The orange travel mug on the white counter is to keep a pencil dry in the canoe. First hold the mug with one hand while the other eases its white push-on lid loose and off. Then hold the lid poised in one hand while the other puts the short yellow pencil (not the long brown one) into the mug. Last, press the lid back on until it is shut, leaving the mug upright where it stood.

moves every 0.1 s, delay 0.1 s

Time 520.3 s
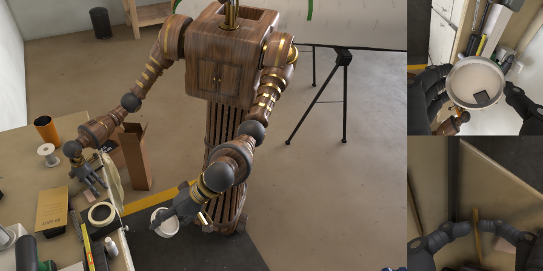C545 R369790458500600500586501449005t500486627i523603629m500509631r477599633e416729520 L478697357439579492438446443079t500549645i523460646m500453646r477458647e542689425

Rt500504502m500495500
Rt500504502
Rt500504502
Rt500500501i500499501m500497498
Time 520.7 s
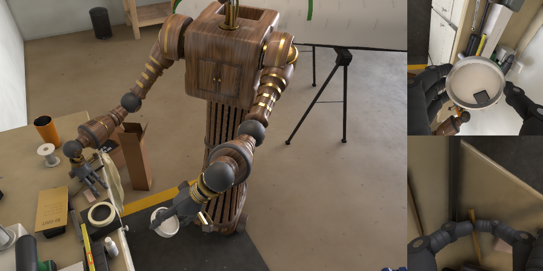C545 R369790459500600500586501449001t500488628i523603629m500506631r477599633e416729520 L478697357439579492438446443079t500549645i523460646m500453646r477458647e542689425

Rt500502499i500496504m500494496r500501499
Ri500494505r500497502
Ri500493506r500496503
Ri500494505m500495498r500497503
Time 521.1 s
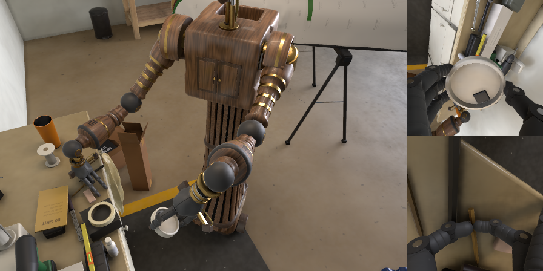C545 R369790459500600500586500449000t500487627i523596635m500505630r477595636e415729520 L478697357439579492438446443079t500549645i523460646m500453646r477458647e542689425

R497516499t500503501r500498502
R497514499i500497502
R497510499i500497502r500497502
R497505499
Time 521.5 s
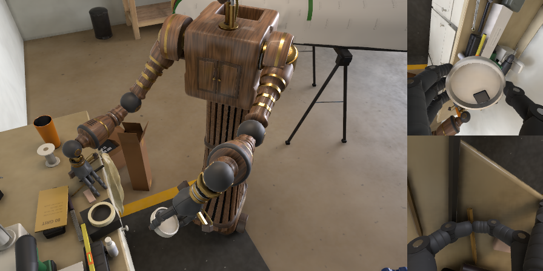C545 R369790458501600500586499449000t500488627i523593637m500503629r477593638e415729521 L477697357439579492437446443079t500549645i523460646m500453646r477458647e542689425

R496496498500502499500t500503500i500497502m500497499
R493485498499502499500i500496502m500496498
R489475496496504499500t500503499i500496502
R483468491492507500500i500496502
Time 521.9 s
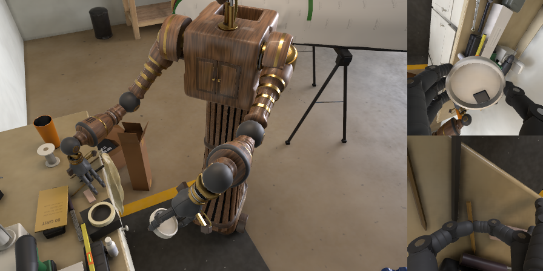C545 R369783458502600498585497448000t500489628i523589640m500503630r477589640e414729522 L477697357439579492437447443079t500549645i523460646m500453646r477458647e542689425

R476464486487512499500i500495503r500503498
R470464482484515498500t500501500m500498499
R469467482482516496500i500499500r500505497
R470471484481517495500i500503498r500505496
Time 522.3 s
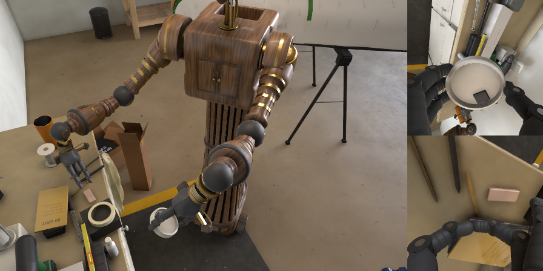C545 R361767452502598478575485436000t500489628i523584642m500503630r477590639e407724527 L477697357439579492437446443079t500549645i523460646m500453646r477458647e542689425

R473475487482516495500i500505497r500504497
R475479489484514496500i500505497r500502498
R477484491487512497500r500499500
R480489492490509498500i500502499m500498498
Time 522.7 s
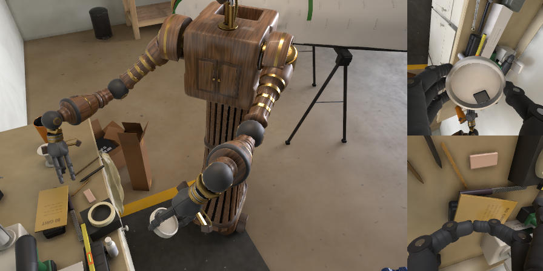C545 R353754446502588453558461428000t500489628i523589639m500503630r477593637e399718534 L477697357439579492437446443079t500549645i523460646m500453646r477458647e542689425

R484495495494506500500r500497502
hold
Rm500498499
hold
hold
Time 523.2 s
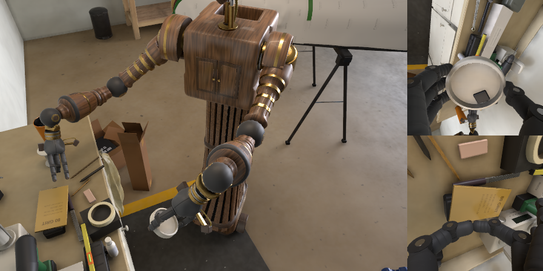C545 R351752445500586449554457428000t500489628i523590639m500504630r477591638e399717536 L477697357439579492437447443079t500549645i523460646m500453646r477458647e542689425

hold
R491505500501499501500t500500499i500502499m500500499r500501499
R493508501503496502500t500495500i500506496m500507500r500506496
R496512502506491504500t500490500i500510492m500514500r500511492
R499515503509487505500t500490501i500509492m500515501r500511492
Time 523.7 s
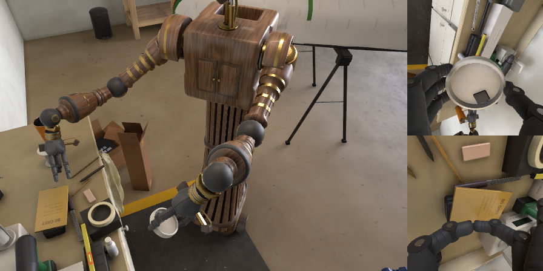C545 R352753446502587451558459429000t500488628i523593637m500505630r477592637e399717535 L477697357439579492437447443079t500549645i523460646m500453646r477458647e542689425

R502519503511484505500i500507494
R504521504512481506500m500505500
R506522505513479506500
R506524505513479506500r500502498
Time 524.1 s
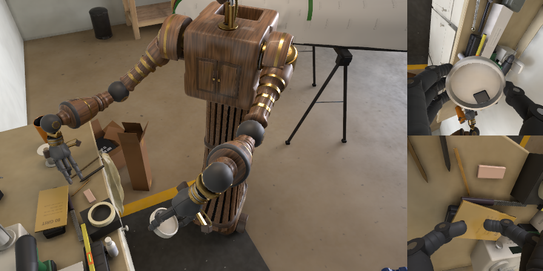C545 R357760448506594467577475442022t500479629i523602629m500519631r477601630e402719528 L477697357439579492437447443079t500549645i523460646m500453646r477458647e542689425

R506525505513480506500
R506526505513481506500
R505525505512484505500
R503524504510488503500
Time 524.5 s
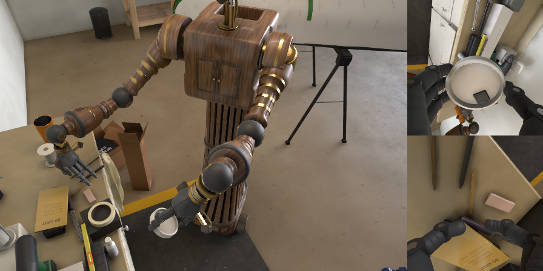C545 R363769452505599489594491468024t500478629i523603629m500520631r477601631e408723520 L477697357439579492437447443079t500549645i523460646m500453646r477458647e542689425

R500521503507493501500
R497518501504497500500
R495514501
hold
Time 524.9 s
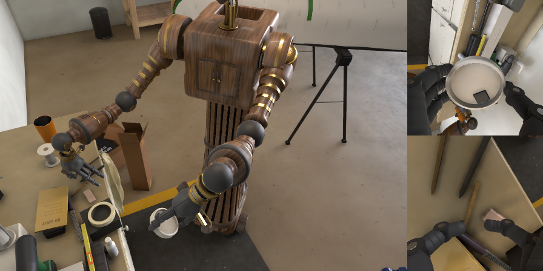C545 R366775453502600499598498482024t500478629i523603629m500520631r477601631e412724516 L477697357439579492437447443079t500549645i523460646m500453646r477458647e542689425

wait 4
R494509500
hold
hold
hold
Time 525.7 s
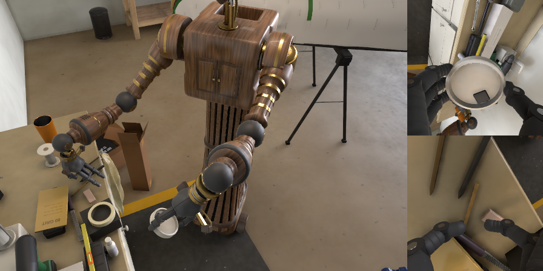C545 R366775453502600499598498482024t500478629i523603629m500520631r477601631e412725516 L477697357439579492437447443079t500549645i523460646m500453646r477458647e542689425

R493513501
R492518502
R492524504
R492529505502502499500
R492533506
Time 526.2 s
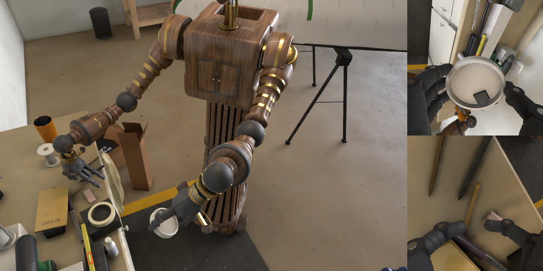C545 R366779454502600499598498483024t500478629i523603629m500520631r477601631e412725516 L477697357439579492437447443079t500549645i523460646m500453646r477458647e542689425

R492535507502502499500
R492535508503502498500
R492532508
R493528508
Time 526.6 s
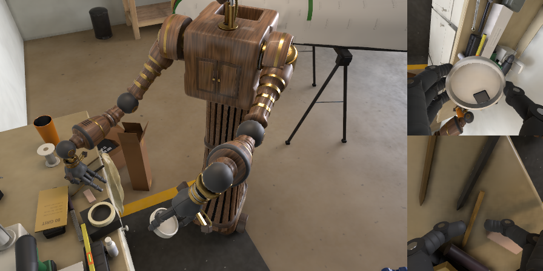C545 R365787454502600499599498484024t500478629i523603629m500520631r477601631e414726515 L477697357439579492437447443079t500549645i523460646m500453646r477458647e542689425

R494525509
R494523509
R495521508
hold
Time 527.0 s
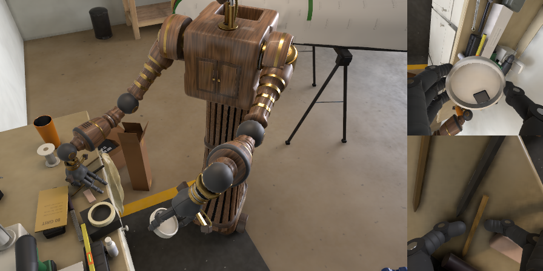C545 R365791455501600499599498484024t500478629i523603629m500520631r477601631e414726515 L477697357439579492437447443079t500549645i523460646m500453646r477458647e542689425

hold
hold
Rt500505500m500495500r500502498
Rt500505501
hold
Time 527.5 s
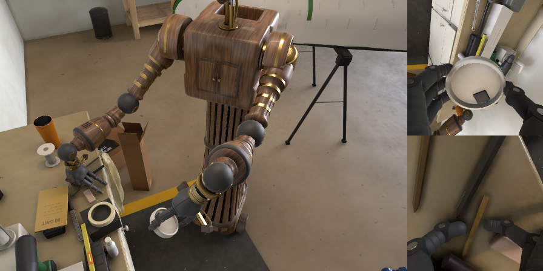C545 R365791455501600499599499484018t500481628i523603629m500517630r477601631e414726515 L477697357439579492437446443079t500549645i523460646m500453646r477458647e542689425

Rt500503501m500496501
Rt500502501m500496501
Rt500498501m500495501
R495519507m500495500
Rm500495500
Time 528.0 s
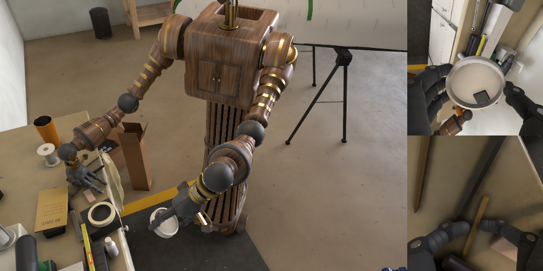C545 R365791455501600499599499484011t500483628i523603629m500512630r477601631e414726515 L477697357439579492437446443079t500549645i523460646m500453646r477458647e542689425

Rm500495501
Rm500496501
Rt500501501m500499500r500502498
Rt500504499i500497503m500497498r500500499
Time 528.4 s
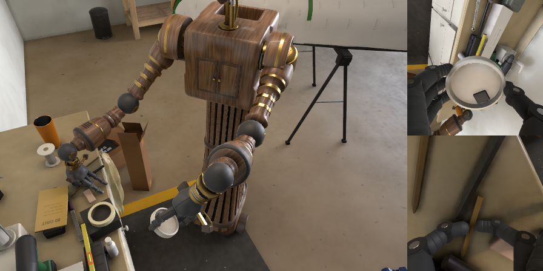C545 R365791455502600499599498484006t500482628i523603629m500506630r477601631e414726515 L477697357439579492437446443079t500549645i523460646m500453646r477458647e542689425

Rt500505499i500494505m500496498r500497503
Ri500494505r500495504
Rt500503500i500494505r500494505
Rt500503500i500494505m500496498r500494505
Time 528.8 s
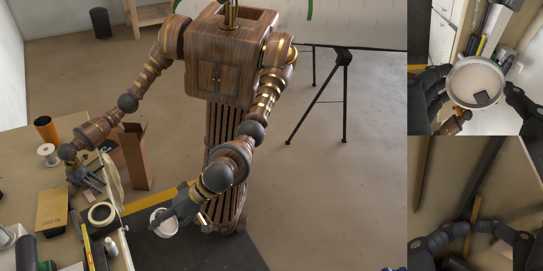C545 R365791455502600499599498484003t500485628i523599632m500505629r477599633e414726515 L477697357439579492437446443079t500549645i523460646m500453646r477458647e542689425

R494518507i500494505r500494505
R494517507t500503499i500494505m500495498
R494514507
R494511507t500503499
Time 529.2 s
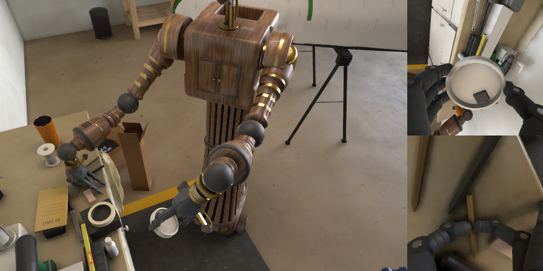C545 R365791455502600499599498484001t500486628i523596635m500505630r477595636e414726515 L477697357439579492437446443079t500549645i523460646m500453646r477458647e542689425

R493505507i500497502r500498501
R493496505502503499500m500495497
R491486502500504499500
R488479498496507498500i500498501
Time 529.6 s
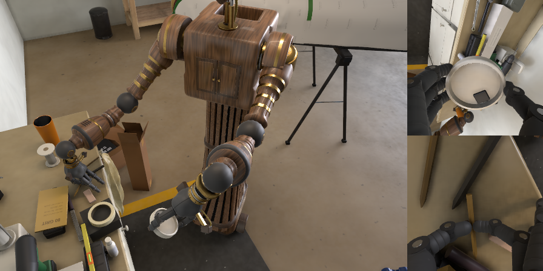C545 R365785455502600499599498483001t500486628i523591639m500505630r477588641e412725517 L477697357439579492437447443079t500549645i523460646m500453646r477458647e542689425

R483473492492511497500
R478470488487514496500i500497502
R475470486484516495500i500496502
R476472486482518493500
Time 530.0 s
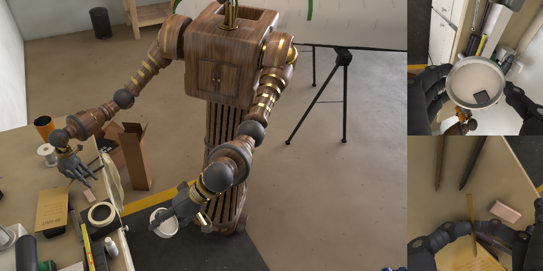C545 R360772452503599486596493472001t500486628i523589640m500505630r477586642e408723521 L477697357439579492437446443079t500549645i523460646m500453646r477458647e542689425

R477475487483518493500
R478479489484516494500i500497501
R480483491486514495500
R482487492489511497500
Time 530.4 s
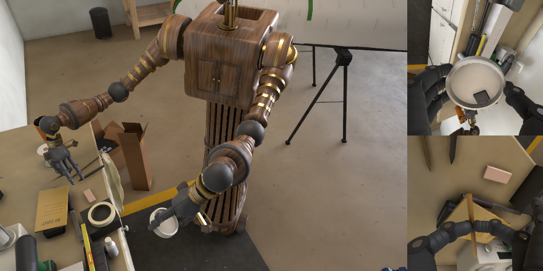C545 R354759447507592462585475454001t500486628i523584642m500505630r477586642e401718528 L477697357439579492437446443079t500549645i523460646m500453646r477458647e542689425

R485492494493508498500
hold
hold
R489503499
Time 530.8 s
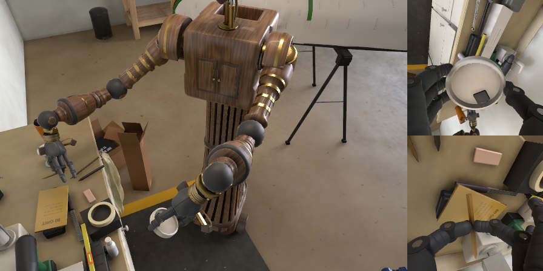C545 R352755444506587452579466449001t500486628i523583642m500505630r477586642e399717531 L477697357439579492437447443079t500549645i523460646m500453646r477458647e542689425

hold
hold
hold
R489503499
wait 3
R488503499497504500500
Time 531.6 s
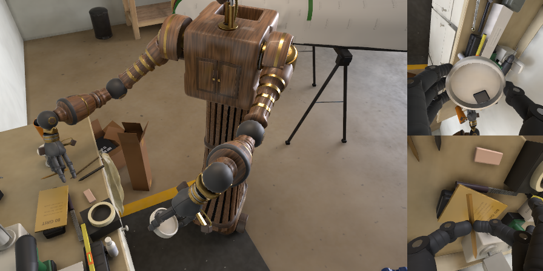C545 R352755445506587452579466449001t500486628i523583642m500505630r477586642e399717531 L477697357439579492437447443079t500549645i523460646m500453646r477458647e542689425

R486504499493506500500
R484505500489510498500
R481505500486513497500
R478504501483516496500
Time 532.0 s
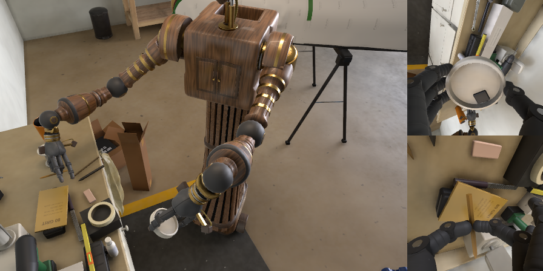C545 R350755445504583444574460446001t500486628i523583642m500505630r477586642e399717536 L477697357439579492437447443079t500549645i523460646m500453646r477458647e542689425

R477503502480519495500
R476500503479520494500
R476498505479520494500 Li500529493r500530493
R477497507479520494500
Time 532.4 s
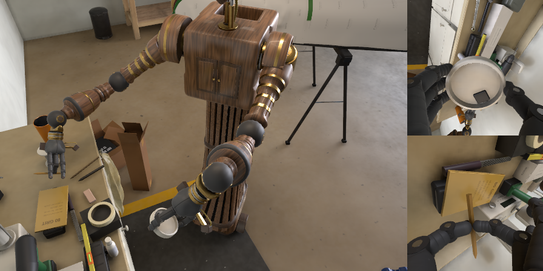C545 R345755445494565424556439444001t500486628i523583642m500505630r477586642e398718549 L477697357439579492437446443079t500549645i523460646m500453646r477458647e542689425

R478495508480520494500
R479494509480520494500
R481493509480519495500
R484495508485515497500
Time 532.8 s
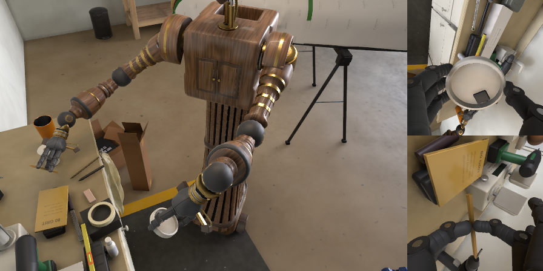C545 R339751447476541412533418453001t500486628i523583642m500505630r477586642e400718560 L477697357439579492437446443079t500549645i523460646m500453646r477458647e542689425

R488495505490511498500
R491494502491509499500
R491495502492509499500
R488499508493510499500
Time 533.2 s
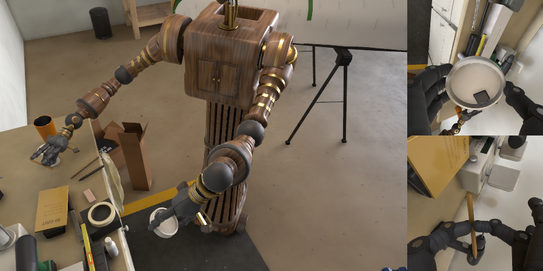C545 R336749451463527411520409464001t500486628i523583642m500505630r477586642e402719564 L477697357439579492437446443079t500549645i523460646m500453646r477458647e542689425

R486496512489513497500
R485491516483517496500
R485488520480519495500
R485491524480520495500
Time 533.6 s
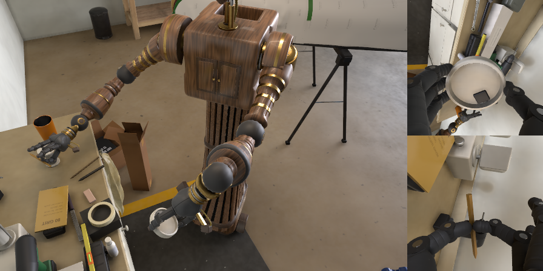C545 R333746455449514415510403479001t500486628i523583642m500505630r477586642e404720568 L477697357439579492437446443079t500549645i523460646m500453646r477458647e542689425

R485490525480520495500
R485488525479519496500
R485486526479519497500
R486485527478519497500
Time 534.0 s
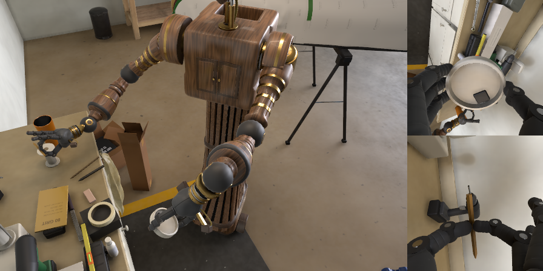C545 R328738467426493433498401512001t500486628i523583642m500505630r477586642e408723572 L477697357439579492437446443079t500549645i523460646m500453646r477458647e542689425

R486485528478519496500
R486484528478518496500
R485484527477518497500
R484484527477518497500
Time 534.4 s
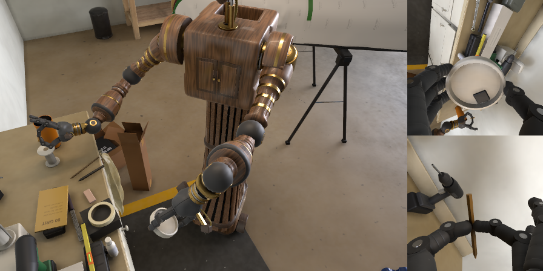C545 R324730480411481459499410544001t500486628i523583642m500505630r477586642e410724571 L477697357439579492437446443079t500549645i523460646m500453646r477458647e542689425

R483484527477517497500
R483485527476517498500
R482487527476517498500
R482489527477517497500
